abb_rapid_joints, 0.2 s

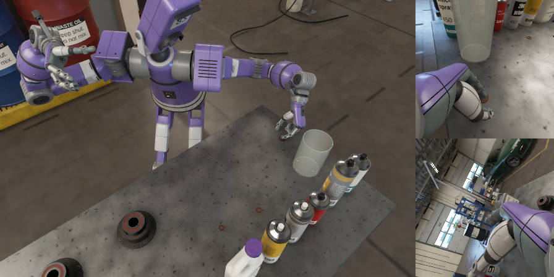R joints 98 57 -10 130 -94 65 -52, 401 -118 1401, 15 99 8, 98 -13 -18, 96, tips 15 -12 123, 21 106 124, 4 106 125, -13 107 122. L joints -30 32 85 117 95 -86 22, 188 494 972, 14 -56 -81, -78 -57 26, 14, tips 15 -26 125, 15 -67 125, 6 -44 74, -10 -40 66. Torso joints 416. Camera 984 292 1843, -64 -8 -77, -12 99 0
T_ROB_R: MoveAbsJ [98.1,57.1,-9.7,130.1,-93.5,65.5,-51.8], vmax, fine, tool0;
T_ROB_R: g_MoveTo 96.0;
T_ROB_R: Set_thumb [14.9,-12.0,123.1];
T_ROB_R: Set_index [21.1,105.6,124.2];
T_ROB_R: Set_middle [3.9,106.3,125.3];
T_ROB_R: Set_ring [-12.6,106.7,121.6];
T_ROB_L: MoveAbsJ [-30.1,32.5,85.1,117.3,94.8,-85.9,22.3], vmax, fine, tool0;
T_ROB_L: g_MoveTo 13.6;
T_ROB_L: Set_thumb [14.7,-26.5,124.7];
T_ROB_L: Set_index [15.0,-66.7,125.2];
T_ROB_L: Set_middle [6.2,-43.5,74.3];
T_ROB_L: Set_ring [-9.8,-40.3,66.2];
Set_torso [415.6];

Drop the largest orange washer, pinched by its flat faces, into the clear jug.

T_ROB_R: MoveAbsJ [98.5,56.9,-10.1,130.1,-93.8,65.6,-51.5], vmax, fine, tool0;
T_ROB_L: MoveAbsJ [-30.8,32.3,86.1,113.0,95.6,-87.6,17.6], vmax, fine, tool0;
T_ROB_L: g_MoveTo 18.8;
T_ROB_L: Set_thumb [14.5,-26.4,124.1];
T_ROB_L: Set_index [11.9,-77.3,126.4];
T_ROB_L: Set_middle [6.1,-43.5,74.4];
T_ROB_L: Set_ring [-9.8,-40.3,66.4];
